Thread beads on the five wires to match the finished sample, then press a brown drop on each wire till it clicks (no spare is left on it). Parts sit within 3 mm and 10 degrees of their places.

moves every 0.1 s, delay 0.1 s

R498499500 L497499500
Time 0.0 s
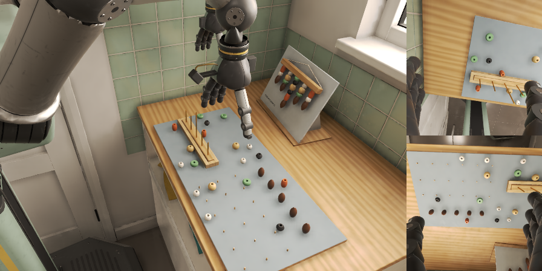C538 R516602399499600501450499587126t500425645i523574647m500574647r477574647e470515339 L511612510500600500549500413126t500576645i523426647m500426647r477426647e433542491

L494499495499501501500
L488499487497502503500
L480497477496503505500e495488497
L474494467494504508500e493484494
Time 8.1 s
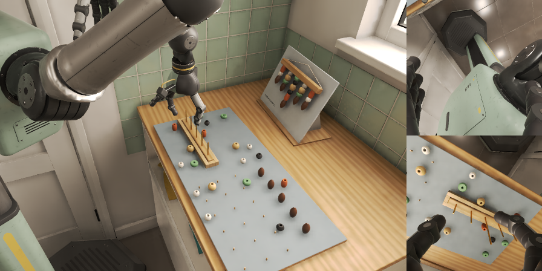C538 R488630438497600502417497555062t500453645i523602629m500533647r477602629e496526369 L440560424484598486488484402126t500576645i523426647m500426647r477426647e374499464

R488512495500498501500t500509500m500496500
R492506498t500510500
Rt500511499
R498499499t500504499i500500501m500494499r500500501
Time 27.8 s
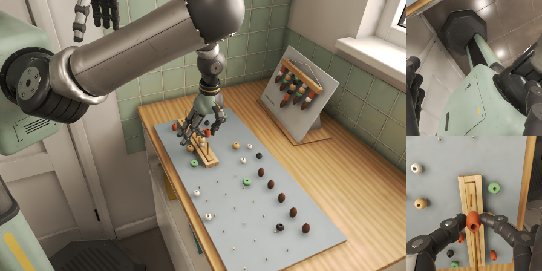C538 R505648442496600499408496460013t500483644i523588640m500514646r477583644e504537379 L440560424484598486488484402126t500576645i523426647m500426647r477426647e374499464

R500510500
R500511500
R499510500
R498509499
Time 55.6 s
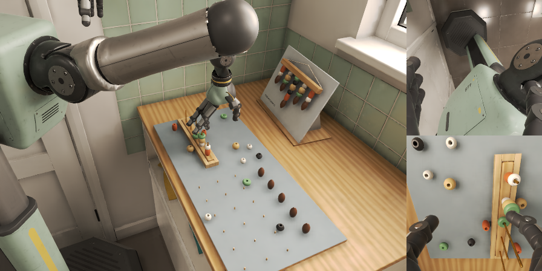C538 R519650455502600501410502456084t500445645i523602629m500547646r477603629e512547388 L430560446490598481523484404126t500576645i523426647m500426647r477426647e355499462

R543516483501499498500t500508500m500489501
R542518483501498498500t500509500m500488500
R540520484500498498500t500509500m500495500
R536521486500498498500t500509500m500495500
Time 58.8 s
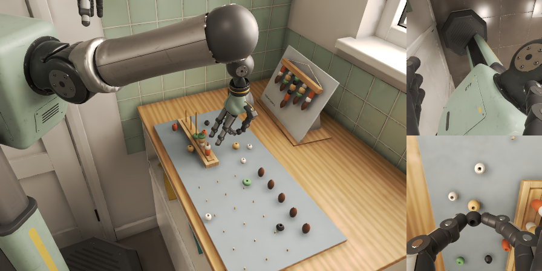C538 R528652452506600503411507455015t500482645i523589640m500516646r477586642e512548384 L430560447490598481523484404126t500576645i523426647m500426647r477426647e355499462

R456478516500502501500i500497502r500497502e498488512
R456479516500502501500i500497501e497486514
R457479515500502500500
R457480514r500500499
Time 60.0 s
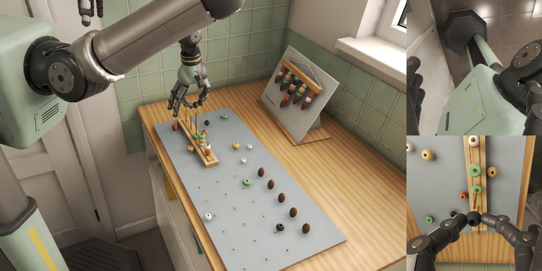C538 R495636464506600502409506460015t500482645i523578645m500516646r477580645e507533398 L430560446490598481523484404126t500576645i523426647m500426647r477426647e355499462

R499506500503500496500
R498509499503500495500
R498509499
R499508499
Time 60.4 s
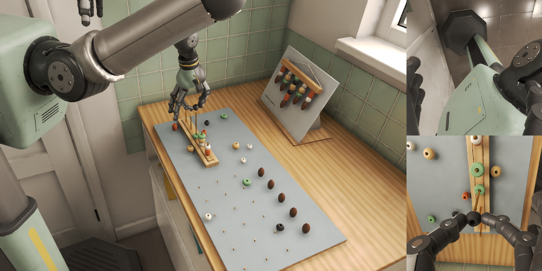C538 R495639465511599505409512460015t500482645i523578645m500516646r477579645e507534398 L430560447490598481523484404126t500576645i523426647m500426647r477426647e355499462

R499508500501500500500
R499512500
R499520499
R499529500
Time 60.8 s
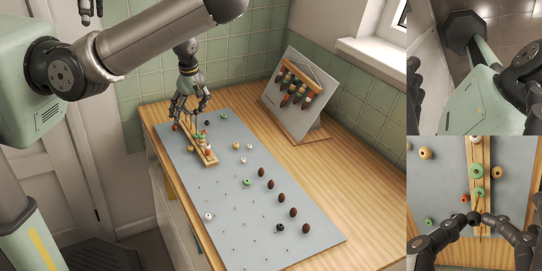C538 R495645465511599506409512460015t500482645i523578645m500516646r477579645e509536400 L430560446490598481523484404126t500576645i523426647m500426647r477426647e355499462

R498535500
R498535500
R498531500
R498521500
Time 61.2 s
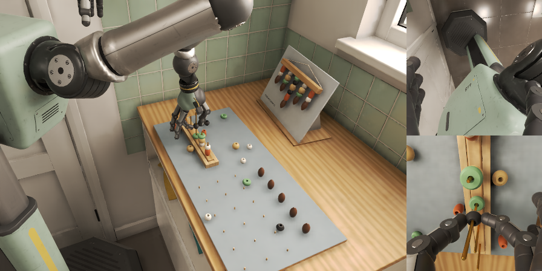C538 R495660464511599505409512460015t500482645i523578645m500516646r477579645e512542407 L430560447490598481523484404126t500576645i523426647m500426647r477426647e355499462

R498509500
hold
hold
hold
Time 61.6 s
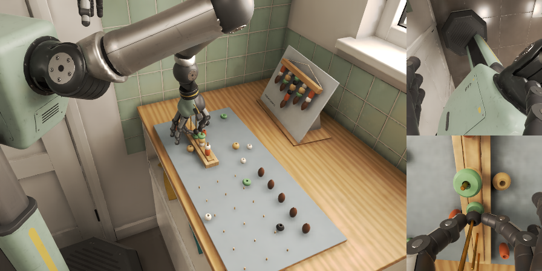C538 R495664464511599505409512460015t500482645i523578645m500515646r477579645e513544410 L430560446490598481523484404126t500576645i523426647m500426647r477426647e355499462

R499499500t500504499m500494498
Rt500501500m500499500
R499500500t500499500m500501500
hold
R498500499t500499500m500501500
R498500499t500498500
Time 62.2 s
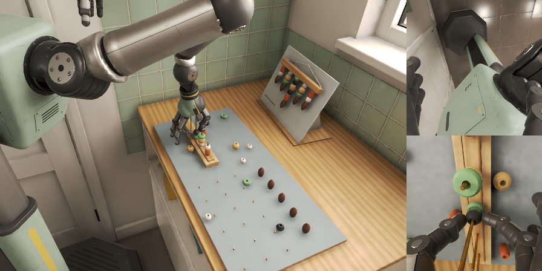C538 R495664465511599506409512460018t500481645i523578645m500517646r477579645e513545410 L430560447490598481523484404126t500576645i523426647m500426647r477426647e355499462

R499499499t500494500i500502499m500505500r500502499
R499496499500499500500t500491500i500512494m500509500r500512493
R499489499499493501500t500489500i500517491m500512500r500514492
R500483499498487502500t500490500i500516490m500510500r500514492
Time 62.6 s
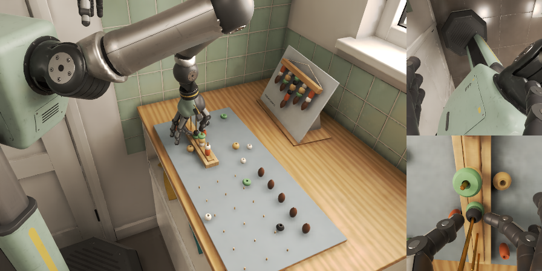C538 R495664465511599506409512460027t500477645i523581643m500521646r477581643e513545410 L430560447490598481523484404126t500576645i523426647m500426647r477426647e355499462

R505478498498484502500i500512491r500511492
R512477497498484502500i500507494r500510492
R524479493498484502500i500509492
R535483490498484502500i500508493r500505496
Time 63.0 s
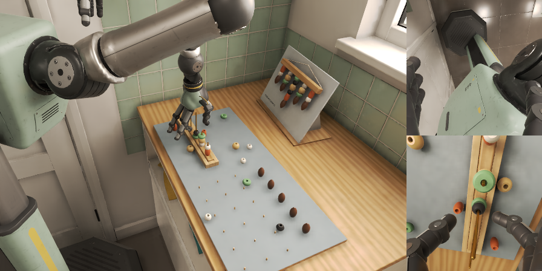C538 R498656464506600505420508441045t500467645i523596635m500531646r477597633e512542402 L430560447490598481523484404126t500576645i523426647m500426647r477426647e355499462

R542489490498484502500
R543495489497483501500
R543502490497483501500
R539510491497483501500
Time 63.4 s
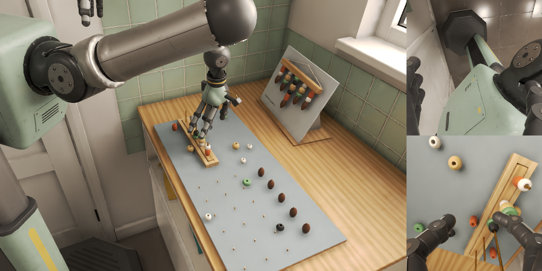C538 R515651460502600503437504423046t500467645i523601631m500531646r477602629e511544392 L430560446490598481523484404126t500576645i523426647m500426647r477426647e355499462

R530521493497484501500
R520528494497484500500
R510527497497483500500
R503520499498484500500
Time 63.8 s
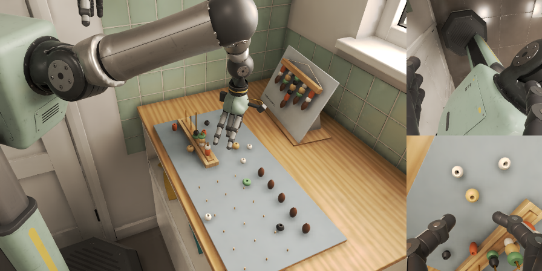C538 R529660456499600499458499409046t500467645i523601630m500531646r477602629e513546396 L430560447490598481523484404126t500576645i523426647m500426647r477426647e355499462

R499510500499491500500
hold
hold
hold
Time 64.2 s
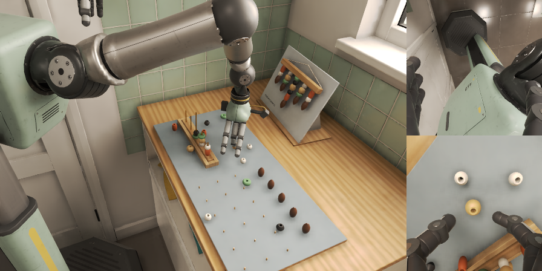C538 R530666456499600496472496404047t500467645i523601630m500531646r477602629e514547401 L430560447490598481523484404126t500576645i523426647m500426647r477426647e355499462

R500509499t500502500i500501499m500499500
R500518499t500505500m500495500
R500518498t500509500m500492500
R500513499t500511500m500490500
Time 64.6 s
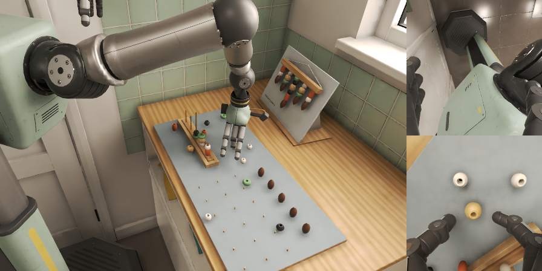C538 R530670456499600496472496404044t500468645i523601631m500530646r477602629e515549403 L430560446490598481523484404126t500576645i523426647m500426647r477426647e355499462

R499506499t500512500m500489500
R498501499t500502499m500498499
Rt500506498i500500499m500492498r500497503
Rt500509497i500496503m500488496r500494505
